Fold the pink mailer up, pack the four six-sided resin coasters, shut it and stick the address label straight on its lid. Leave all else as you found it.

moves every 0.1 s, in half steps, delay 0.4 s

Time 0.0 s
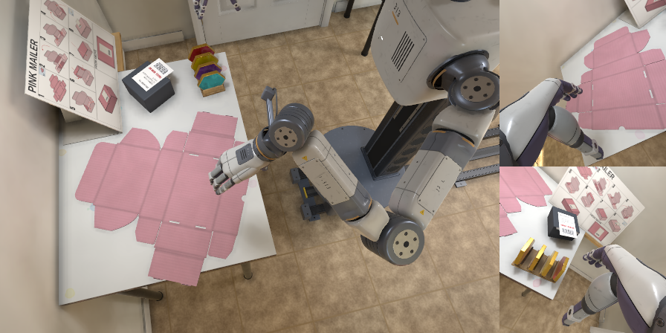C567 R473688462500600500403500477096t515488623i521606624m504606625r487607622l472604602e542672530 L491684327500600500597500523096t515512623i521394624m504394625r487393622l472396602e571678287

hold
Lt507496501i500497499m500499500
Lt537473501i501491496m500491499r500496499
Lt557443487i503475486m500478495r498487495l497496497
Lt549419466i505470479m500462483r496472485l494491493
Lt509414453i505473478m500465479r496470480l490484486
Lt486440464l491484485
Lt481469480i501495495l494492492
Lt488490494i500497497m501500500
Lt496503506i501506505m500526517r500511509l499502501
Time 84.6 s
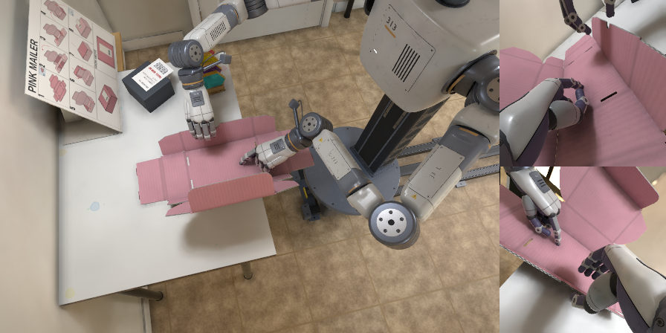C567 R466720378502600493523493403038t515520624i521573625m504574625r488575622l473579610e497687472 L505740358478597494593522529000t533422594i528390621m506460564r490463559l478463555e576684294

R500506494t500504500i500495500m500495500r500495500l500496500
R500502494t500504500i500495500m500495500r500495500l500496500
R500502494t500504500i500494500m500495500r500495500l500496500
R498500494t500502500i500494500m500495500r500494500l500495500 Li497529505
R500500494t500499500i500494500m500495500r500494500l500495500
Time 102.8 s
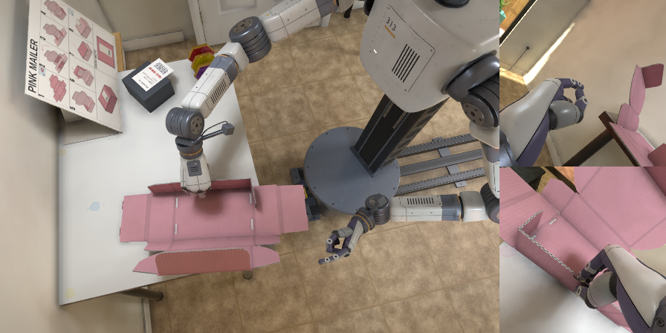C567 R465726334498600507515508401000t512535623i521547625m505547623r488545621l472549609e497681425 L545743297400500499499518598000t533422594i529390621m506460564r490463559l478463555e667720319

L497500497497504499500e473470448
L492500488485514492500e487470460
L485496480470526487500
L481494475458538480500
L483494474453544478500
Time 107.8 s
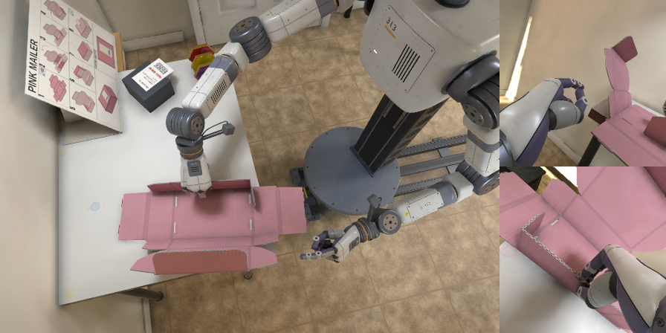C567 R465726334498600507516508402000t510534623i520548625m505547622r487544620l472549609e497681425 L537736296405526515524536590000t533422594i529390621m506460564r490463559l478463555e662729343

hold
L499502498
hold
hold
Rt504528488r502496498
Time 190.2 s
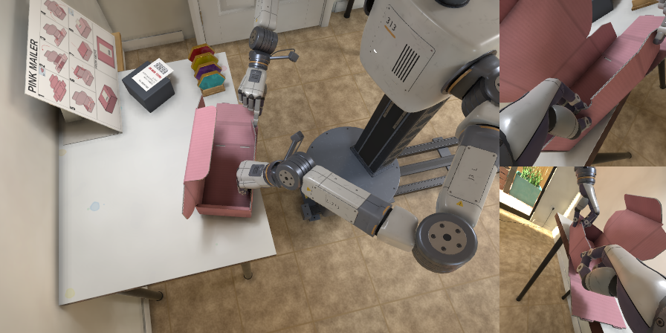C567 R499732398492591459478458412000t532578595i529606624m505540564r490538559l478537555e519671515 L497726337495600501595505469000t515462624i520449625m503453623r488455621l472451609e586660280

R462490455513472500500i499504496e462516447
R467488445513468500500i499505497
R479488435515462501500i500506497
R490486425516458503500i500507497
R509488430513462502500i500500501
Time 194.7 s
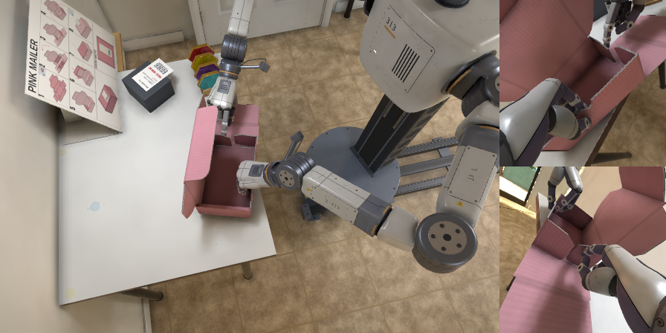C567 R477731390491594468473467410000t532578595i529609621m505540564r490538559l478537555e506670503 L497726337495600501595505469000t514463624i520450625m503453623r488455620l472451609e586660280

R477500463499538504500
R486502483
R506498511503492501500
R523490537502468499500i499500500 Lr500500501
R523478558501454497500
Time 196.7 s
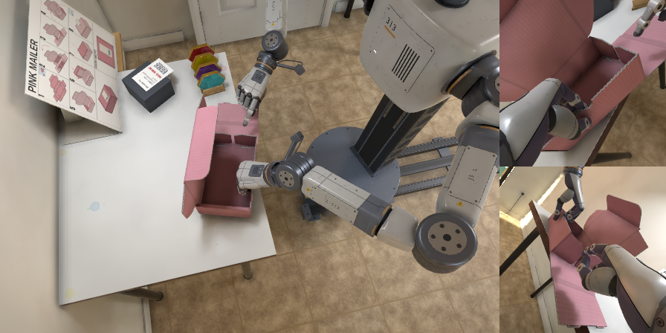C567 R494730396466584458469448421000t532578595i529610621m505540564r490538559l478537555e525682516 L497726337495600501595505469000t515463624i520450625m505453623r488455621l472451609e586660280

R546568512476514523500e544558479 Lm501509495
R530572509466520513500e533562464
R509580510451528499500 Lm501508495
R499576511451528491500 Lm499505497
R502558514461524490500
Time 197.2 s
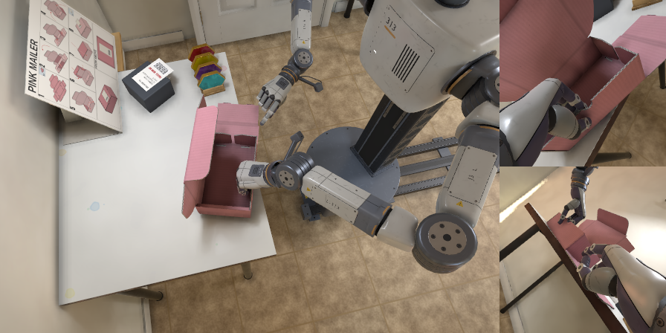C567 R507740400444566450475429434000t532578595i529610621m505540564r490538559l478537555e545699518 L497726337495600501595505469000t514463624i520450625m504453623r488455621l472451609e586660280

R504536511479516492500 Lm501508495
R501514504492508496500
Lm500507496
Lm498503498
R498502501
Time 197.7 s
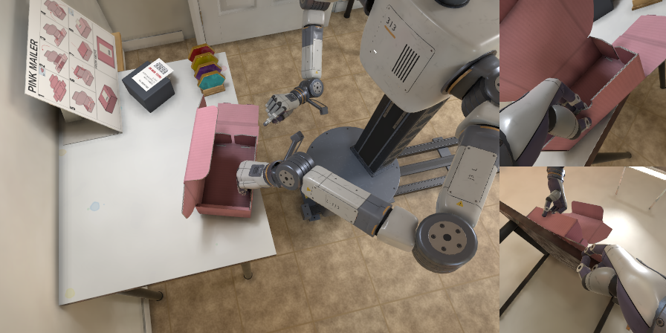C567 R512759403430544444467410471000t532578595i529610621m505540564r490538559l478537555e555715507 L497726337495600501595505469000t515463624i520450625m504453623r488455621l472451609e586660280

Lt500472487m499506497
Lm500507496
Rt500491511i498499502m500499507r500499502
Rt496468525i496498502m500504531r500497518l501497508
Rt489433530i494496503m499527553r498513549l501500531 Lt501472487m499505497
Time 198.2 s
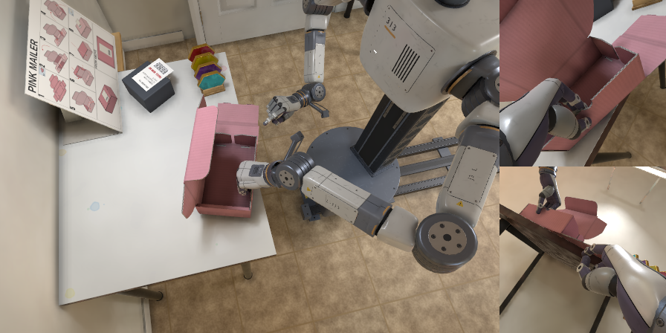C567 R512761404428543445464410476000t532578595i529610621m505540564r490538559l478537555e557717505 L498726337495600501595505469000t515463624i521450625m505452623r488455621l472451609e586660280

Rt486425518i494496502m499559550r497554559l497527551
Rt487443503m499554528r497570540l492565539
Rt492470496m500533507r499554512l492560516 Lm499507496
Rm500518500r500522499l499535496
Rr500508498l501510495
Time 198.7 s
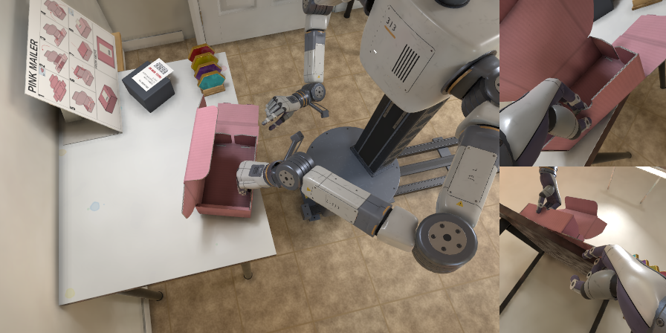C567 R512761404428543445464410475015t529546620i525608623m505544598r490534582l480533567e556717505 L497726337495600501595505469000t515463624i520450625m506452623r488455621l472451609e586660280

R497500499t499503501i500497501m500497499r500499499l501500500 Lm501509495
R482498491499502498500t500516501i500488501m500489499r500490499l500489503
R464496480499506498500m500489500r500488500l500488503
R462490479t500511500i500489500m500488500r500488500 Lm503510493
R472480484t500509499i500489499m500488500r500488500l500494500
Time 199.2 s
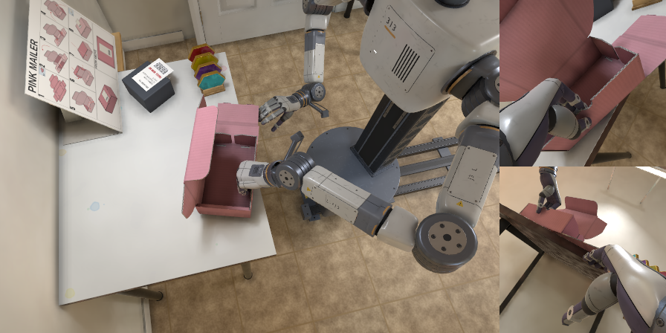C567 R512761404428543445464410475096t515488623i521605624m504605626r487605622l473598606e556717505 L497726337495600501595505469000t515463624i520450625m504453623r488455621l472451609e586660280

R480466492499498498500t500512500i500489500m500488500r500488500l500495500
R491454497501492497500t500506500i500489500m500495500r500490500
R494446500501488497500t500504500i500495500m500495500r500495500
R492444501503486497500t499500500i500499500m500499500r500497500
R488442489505484496500t500512499i500495500m500496500
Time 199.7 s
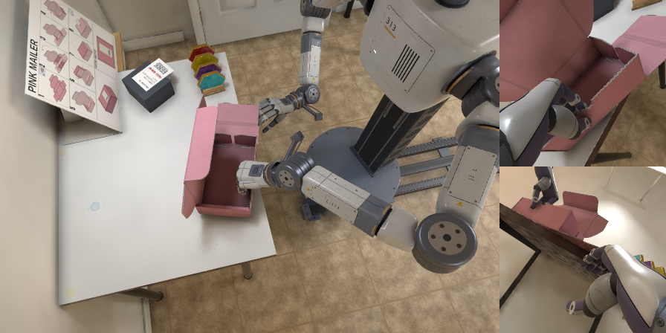C567 R505759401427544447463410477067t515506624i521589625m504587625r487589622l473584609e555718503 L497726337495600501595505469000t515463624i520450625m503453623r488455621l472451609e586660280

R487442473508482493500t501524496i500488499m500494499
R481444456510478492500t502529493i500484497m500491498
R476450447512474492500t500492501i500504500m500502500
R472456446515470493500m500506501
R469462449516468493500m500508502
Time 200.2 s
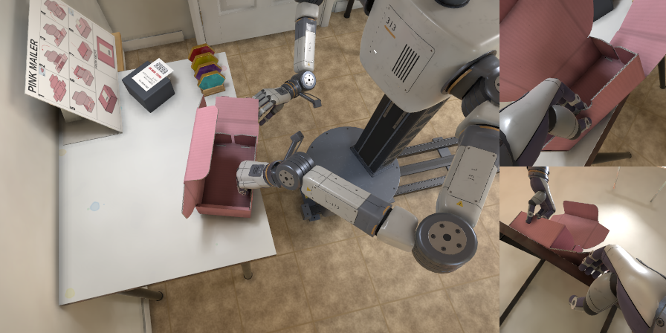C567 R503744399435548441463412470043t515519624i521577625m504578625r487579622l473580609e549710510 L497726337495600501595505469000t515463624i520450625m503453623r488455621l472451609e586660280

R467468456516470493500m500505501
R469472462515472495500m500501500
R480482477510480497500t500499500
R491492490i501503501m500499500 Lm502509494
Ri501504501m500499500
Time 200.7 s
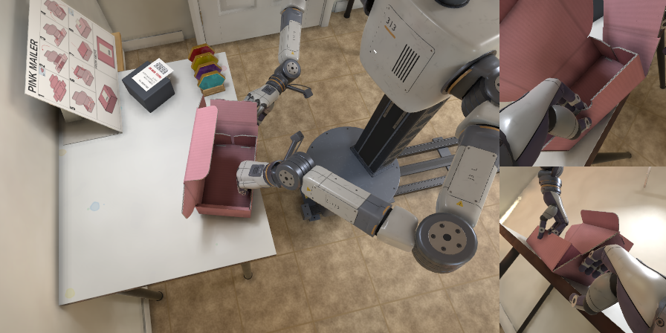C567 R497733386455559434467420451045t515518624i521576625m504579626r487579622l473580609e537704510 L497726337495600501595505469000t515463624i520450625m503453623r488455621l472451609e586660280

Rm500499500
Ri501504500 Lt502472488m501508496
R497490499502500499500
R495464497504502501500i500505500
R489442493509500501500
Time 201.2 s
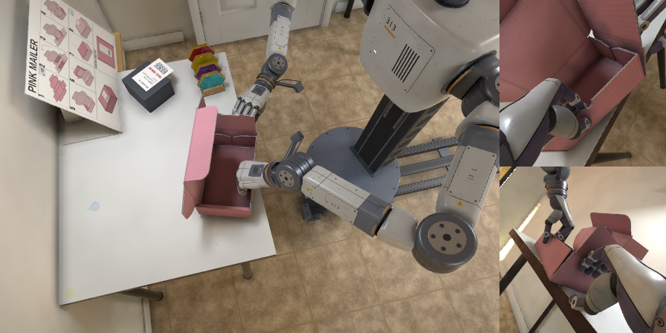C567 R494730382464564432472423442046t515516624i521576626m504579626r487579622l473580609e530700508 L497726337495600501595505469000t515463624i520450625m504453623r488455621l472451609e586660280

R484432484515494499500
R479442475520488496500 L502512499
R479462463525482492500
R479482454526478489500e428438454
R478496457524476490500e438442453
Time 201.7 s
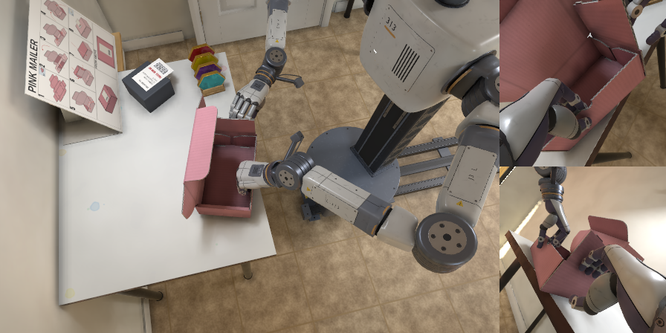C567 R493721381464567435472426439047t515516624i521578625m504578626r487579622l473580609e525695509 L497726337495600501595505469000t515463624i520450625m505453623r488455621l472451609e586660280

R481506468522476489500i501506501e448440456
R484512476522476491500e450428457
R485514480522478491500e450414449
R488516475526480489500i500502500e449402433
R491522473530480488500e451384413 Le500504500
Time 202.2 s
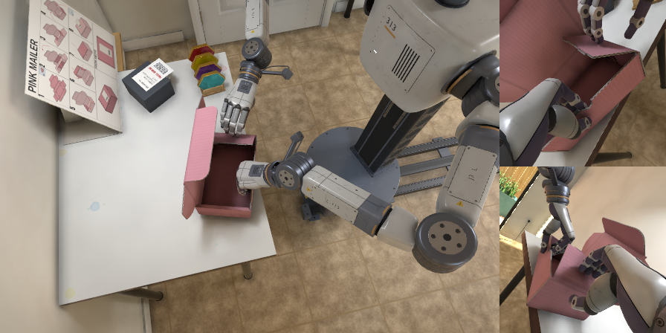C567 R489715374477580444478440423046t515516624i521577625m504578626r487579622l473580609e507678501 L497726337495600501595505469000t515463624i520450625m505453623r488455621l472451609e586660280

R494524477533484491500i500498499e458368398 Lm500507495r499500500
R493522485541494495500i500497499e474368389
R496522489546500498500i500497500e489376377 Lm501508494
R494526489549502497500e499410387 Lt501472488m503510494r501502499
R494532489556502497500e496468404 Lm502509495
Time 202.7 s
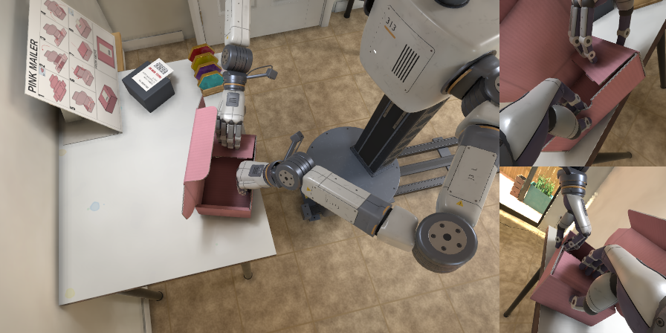C567 R487719368495591459491459409048t515516624i521582626m504577625r487579622l473580609e494655486 L497726337495600501595505469000t515463624i520450625m505453623r488455621l472451609e586660280

R499532492551500494500e492514435 Lm500507496r501501499
R503522497528500497500t499502500e494520468 Lm502509495
Re498508488
Lt501472487m503510494
Rm500499500
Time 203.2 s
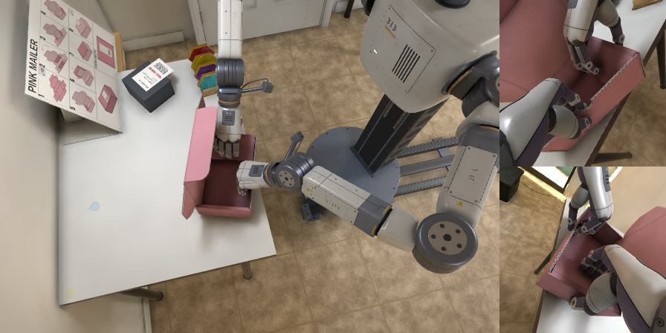C567 R485726366500600503492503400048t515515624i521578626m504578625r487579622l473580609e491630459 L497726337495600501595505469000t515463624i520450625m503453623r488456621l472451609e586659280

R500504500501500497500t500505500i499497500m500498500r500495500l500495500
R498510501506498492500t501508499i499495499r500494500l500494500
R496516501512498486500t501508499m500497499e492542501
R494520502515498482500t501508499i500496499m500497499r500497500l500497500e491550499
R495520504515498482500t501509499i501496500m500497500r500498500e493542492
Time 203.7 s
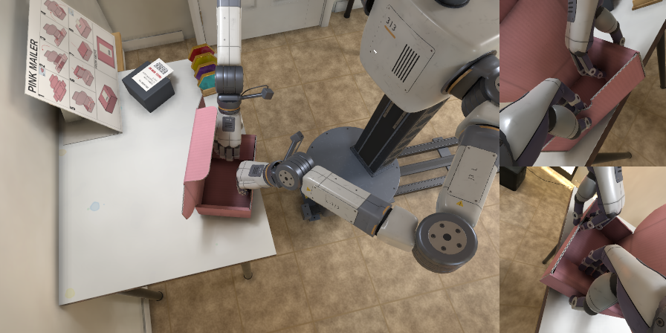C567 R485727367500599510492510401048t515516624i521578626m504579625r487579622l473580609e490633455 L497726337495600501595505469000t515463624i520450625m503453623r488455620l472451609e586659280

R497516503512500486500t500509499i501497500l500498500e496526489
R499510503509500489500t500510499i500496500m500497500r500498500l500498500e498514488
R499506503506500494500t500510498i500495499m500496499r500497499l500497500e499506492
R499506503503498497500t500511498i500494499m500496499r500497499l500497500
R499504504t500511497i500494499m500496499r500497499
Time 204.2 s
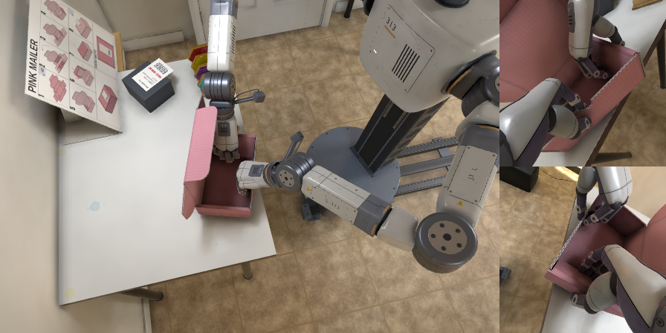C567 R485730368512597521495521402037t515522624i521572625m504575625r487572622l473573609e488641454 L497726337495600501595505469000t515463624i520450625m503453623r488455620l472451609e586659280

R501502508497500503500t500512497i500493499r500499500l500498500
R501502510491500511500t500513497i500493499m500496500l500498500
R501502510487500517500i500491498m500495499r500499500e502492531
R501500510482500521500t501512497i499490498m500494499r500498500e502496539
R501500510480500523500t501513497i499488497m500493498l500498500e503502547
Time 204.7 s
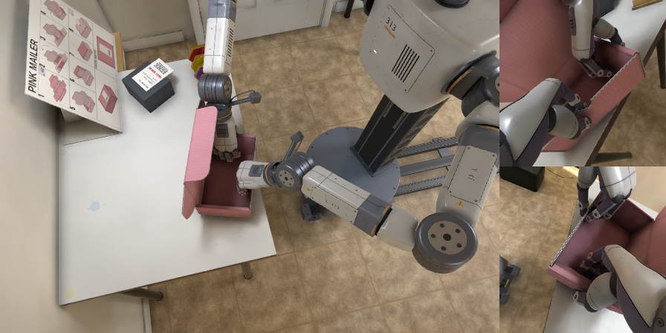C567 R486731369516596524497525403027t515527623i521569625m504571624r487569621l473570609e488643453 L497726337495600501595505469000t515463624i520450625m503453623r488455620l472451609e586659280

R503500510479500526500t501513496i499486497m500493498e503512547
R503500510479502526500t501513496i499485496m500492498r500497500e503520543
R502500506483502520500t501514496i499484496l500499500
R499500504487500513500t501515495i499483495m501491497l500499500
R497500503494500506500t502516495i500482495r501497499l500498500
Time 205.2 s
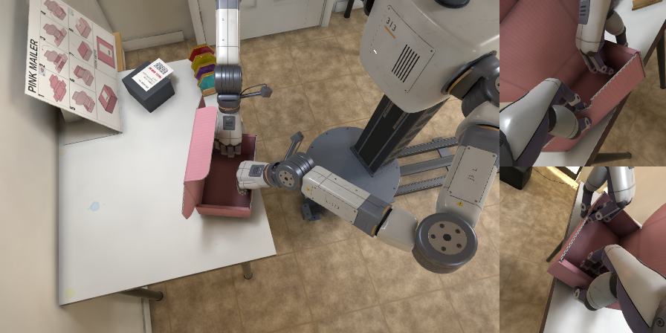C567 R486731371499599510494510401022t515533622i521569625m504570625r487569621l472567609e489641461 L497726337495600502595505469000t515463624i520450625m503453623r488455620l472451609e586659280

Rt502518494m501491497r501497499
Rt502518494i499482495
Rt502519493m500492498r500498500l500499500
Rt502520493i499484495m500493498l500498500
Rt502521492i500484495m500493498r500498500l500498500
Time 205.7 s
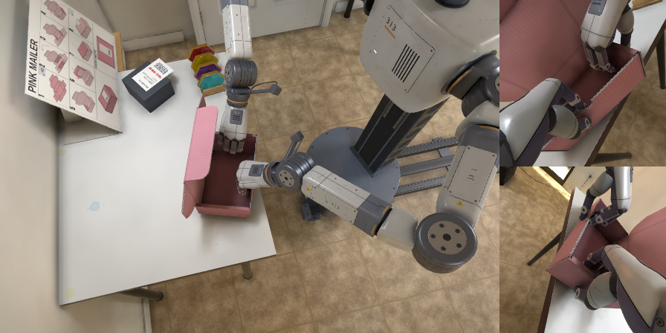C567 R486731371487599499493498400018t515534622i521567625m504567625r487566621l472565609e489646469 L497726338495600502595505469000t515463624i520450625m503453623r488455620l472451609e586659280

Rt503522491i500484494m500493497l500498500
Rt503522490i499485494m500493497r500498500l500497500 Lt502472488r499500500
Rt503522490i499486494m500493498r500498500
Rt501512496i499493498m500497499r500499500l500499500
Rt500499500i501500500m500501500r500501500l500502500 Lt500472487i498522488m502509494r501502499
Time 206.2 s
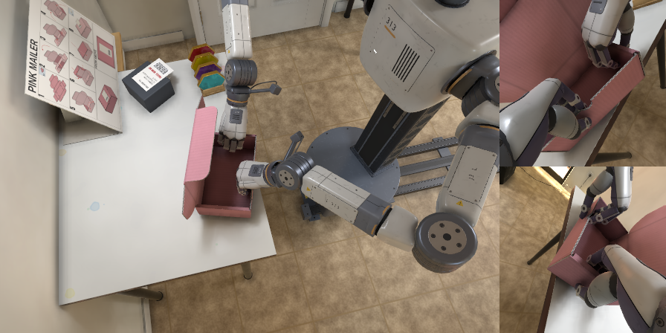C567 R486731372486599500493499400004t514539622i521558624m505560623r488563621l472562609e489646469 L497726337495600501595505469000t515463624i520450625m503453623r488455620l472451609e586659280

Rt500498500i500502500m500503500r500504500l500504500
R501500496t500496500i500504500m500505500r500506500l500506500 Lm502508495
Rt500488501i500512501m500511501r500511500l500513500 Lt501472488i498521489m501507496r500501500
Rt501482501i500514501m500512501r500511501l499514500 Lm501508495
Rt501485501m500510501l500510500
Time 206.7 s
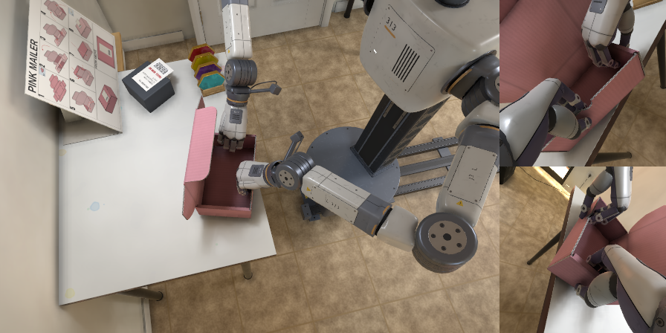C567 R486731372486599499493498400007t514538622i522559624m504560623r488562621l472561609e489646470 L497726337495600501595505469000t515463624i521450625m504453623r488456620l472451609e586659280

Rt501492501i499505500m500505501 Lt501472487m498502499
Rr500502500
Ri500501500m500501501l501501500
Ri500501500 Lm499506497
Lt501473488m500507496
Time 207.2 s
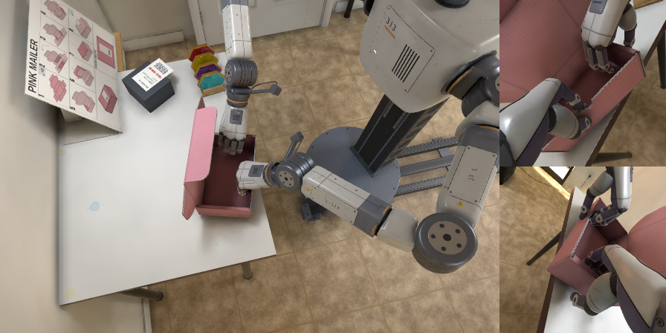C567 R486731371486599499493498400037t515521623i522573625m504573624r488574621l471577609e489646469 L497726337495600501595505469000t515464624i521450625m508453623r488456620l472451609e586659280

R499488496504500499500
R496464489510500499500 Lm501508495
R494444483516500497500
R494436483518500496500
R494444477515500495500e505450458
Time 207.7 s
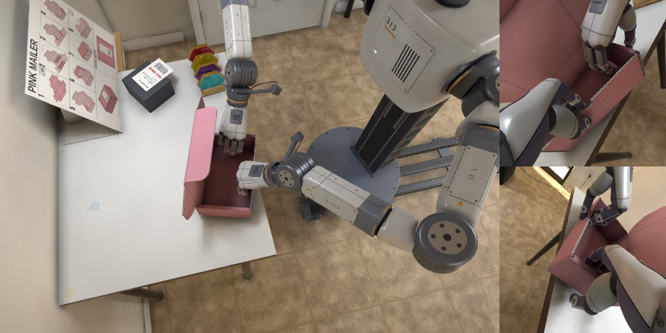C567 R486731371486599500493498400042t515518624i521575625m504576626r488576621l473579609e489646469 L497726337495600501595505469000t515463624i521450625m504453623r488456621l472451609e586659280

R495458466511500496500 Lm502509495r501501499
R496482463
R498506475
R498522488 Lm500506496
R498522492502500499500
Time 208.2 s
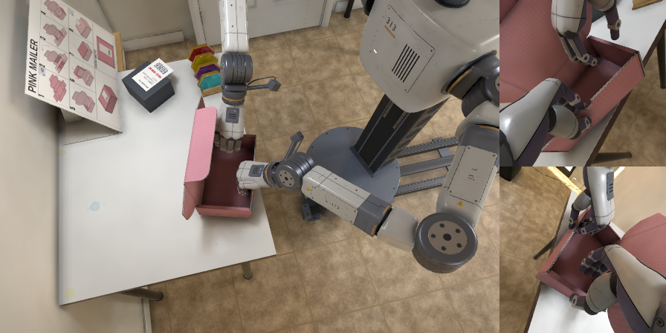C567 R485718368489599511493510401042t515518624i521575625m504576626r488576621l473579609e490634462 L497726337495600501595505469000t515463624i521450625m503453623r488456621l472451609e586659280

R498520492504500499500
R496526493506500498500 Lm502509495
R497526497
Rt500507500
R496518508t501509500
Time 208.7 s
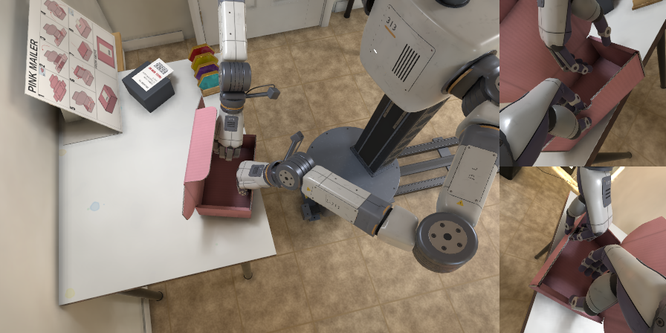C567 R485717362490598515493514401045t515515624i521575625m504576626r488576621l473579609e490634455 L497726337495600501595505469000t515463624i521450625m503453623r488456620l472451609e586659280

R495508512494500500500t502510500
R495496512492500501500t502511500
R496486508492500501500
R497484503t501507500
R498490501t500499500
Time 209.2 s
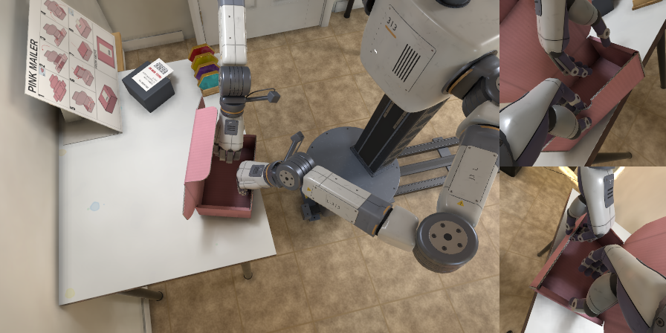C567 R485718361490598518493517402047t514513624i521575625m504576626r488576621l473579609e489634452 L497726337495600501595505469000t515463624i520450625m503453623r488456620l472451609e586659280

Rt500496500
Rt499495500
hold
R499498503t500498500
R499486515
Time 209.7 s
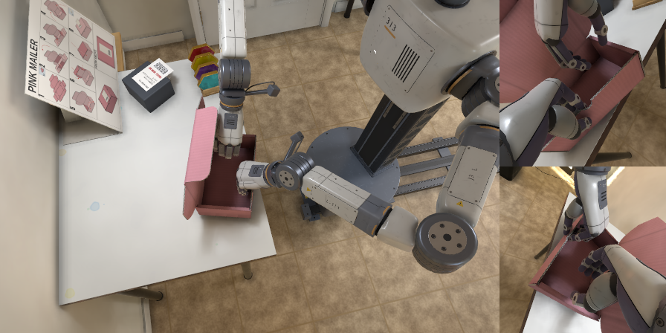C567 R485715363490599514493513401037t516523624i521575625m504576626r488576621l473579609e490633456 L497726337495600501595505469000t515463624i520450625m504453623r488456620l472451609e586659280

R500474534e507480535
R501478561
R501492586497502499500 L500510500499498498500
R495504607484516495500 L492500496500484500500
R485508614467530488500e543560671 L484492490501466504500
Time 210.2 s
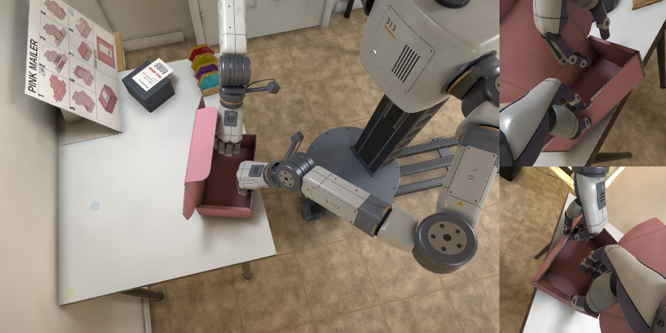C567 R485713365490599514493513401042t515518624i521575625m504576626r488576621l473579609e490633458 L497726337495600501595505469000t515463624i520450625m504453623r488456620l472451609e586659280

R473510605455540483500e561580676 L472490486501452504500
R459510587450542481500e570576645 L463494485501444502500t502472488i498520490m502508495r500504498
R445510564448542477500e562554600 L456498483498444501500
R434510543449542472500e545540561 L456504481498448501500m500506497
R423506515455540471500e518536524 L466510486499462498500t502472488m497501500r501503498e473510519
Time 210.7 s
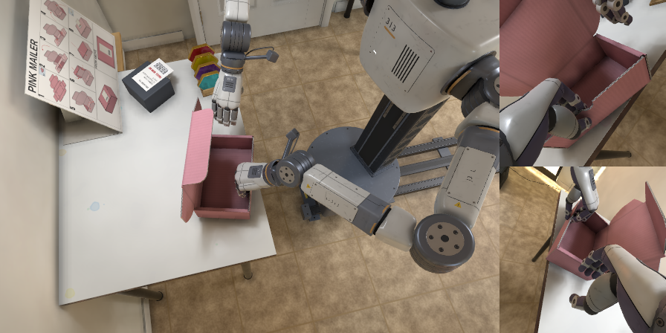C567 R484712388496600499479498402042t515518624i521575625m504576626r488576621l473579609e496636486 L495725336494600501598507484000t515463624i521451625m503453623r488454621l472451609e586661280

R413504492458538467500e497544497 L481520494500478494500m498503499e485508511
R402496465464536466500e474540466 L491516497m500507496
R399492440471536463500e455532439
R399486417477532461500e444514417
R404484405484530463500e441494402
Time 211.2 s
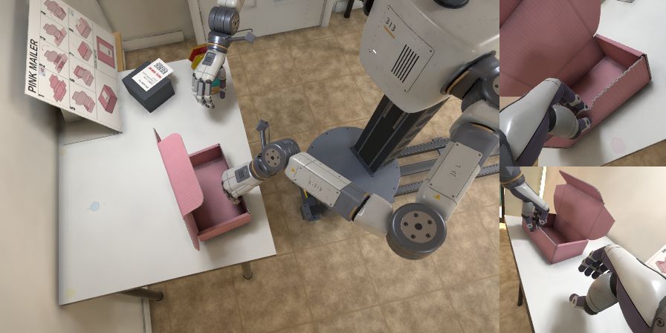C567 R468713398508589455442468425043t515518624i521575625m504576626r488576621l473579609e509651509 L486726332494600499597506525000t515463624i521451625m504452624r487455621l472451609e577665286

R409478401489526468500e440474387
R415476401493524473500e450468384
R425480419495520478500e463478400
R437484443495516485500
R460492469497510490500
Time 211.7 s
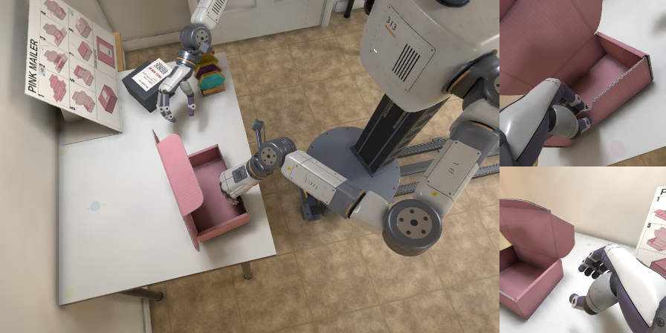C567 R446710383517573434417475451043t515518624i521575625m504576626r488576621l473579609e499657494 L485726332496600498596505528000t515464624i521451625m504453624r487454621l472451609e575664288

hold
R497500497
R497502499
hold
Lt503472487i498518490m500507495r501504498
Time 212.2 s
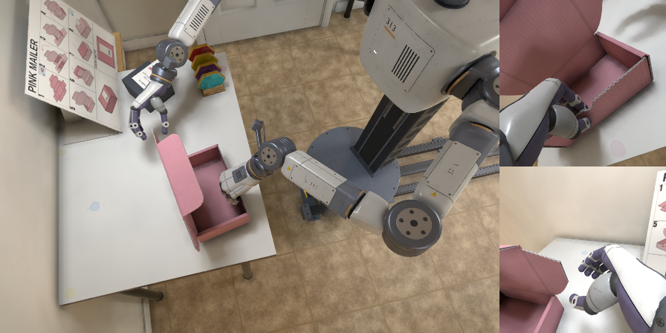C567 R429705366519565427407489466043t515518624i521575625m504576626r488576621l473579609e490654473 L485726332496600498596505528000t515464624i521451625m504453624r487454621l472451609e575664288

hold
Lt503476490i498516492m501506496
L502506499501500502500t501490497i500507498m502503499r501502499
L502498499499500504500t500501500i501499500m501500500r500499500l500499500
L502496499499500504500t500503500i500497500m500497500r500497500l500497500
Lt500504500i500493501m500495500r500496500l500495500
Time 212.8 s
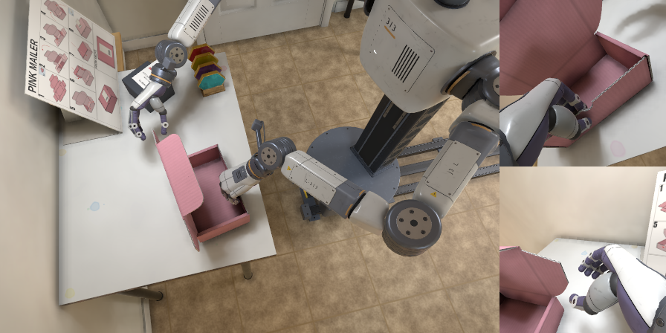C567 R429705365518566427407488466043t515518624i521575625m504576626r488576621l473579609e490654472 L485726332496600498596505528000t515464624i520451625m502453623r487455621l472451609e575665288

Lt500512500i500480500m500482501r499482501l499483501
L500500500t500521499i500470498m500479501r499472502l499478501
L493512504502502493500t500514500i500480499r500478501l500480500
L487524511504502486500t500504500i500490499m500488501r501488500
Re501506502 L487522513503500489500r501496499l501494499e485504513
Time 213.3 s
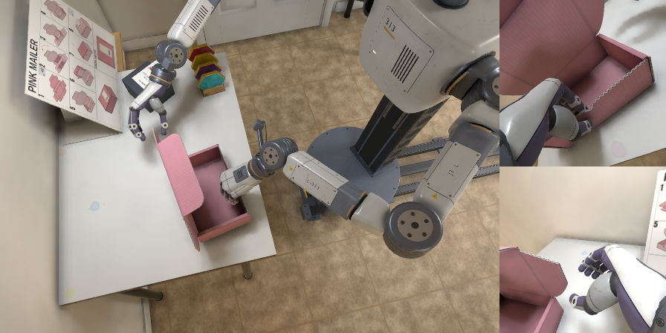C567 R429705365518566427407489466043t515518624i521575625m504576626r488576621l473579609e490654472 L485726332493600498596507528005t515469624i521449626m504448624r487451621l472447609e576665287

Re501516504 L494510508503500495500l501497500
Re502524506
Re506532511 L500498500500500500500
Re504538507
Re507540508
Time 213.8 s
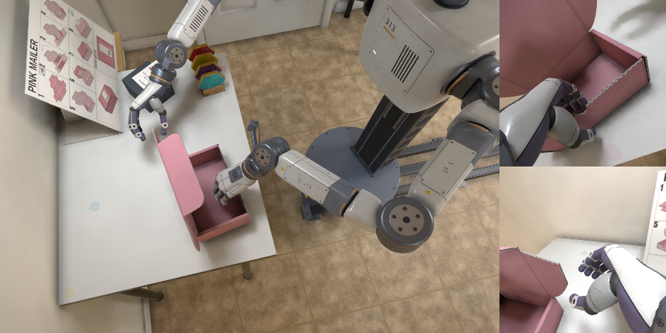C567 R429705365518566427407489466043t515518624i521575625m504576626r488576621l473579609e490654472 L483729334500600500596500527043t515483624i521424625m504425625r487424622l472423609e573666290

Re506538504
Re508542504
Re509544503
Re508542499
Re510544497
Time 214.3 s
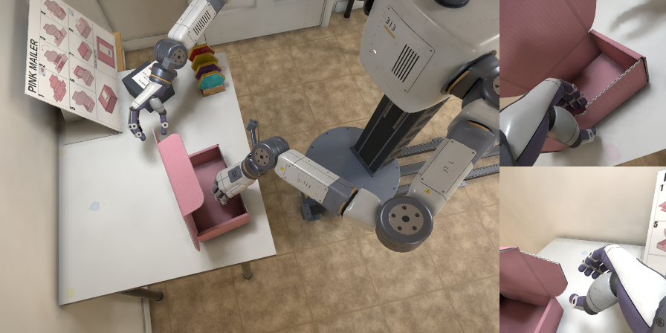C567 R429705365518566427407489466043t515518624i521575625m504576626r488576621l473579609e491663474 L483729334500600500596500527043t515482624i521424625m504424625r487424621l472422609e573665290

Re511548494
Re514552491
Re516550491
Re514548485
Re515548482
